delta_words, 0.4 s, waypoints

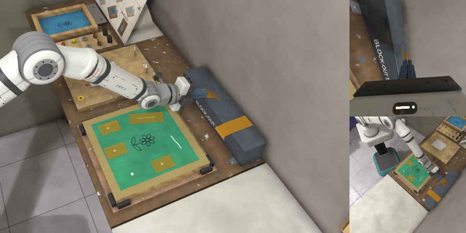R 124 862 899, 83 36 42, 32 -93 16, 0. Base. Camera 990, 2 74 68, 100 -3 0

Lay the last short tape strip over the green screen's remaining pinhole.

R left 104 up 7 near 117 tipnear 2 tipleft 5 close 1 B500500500
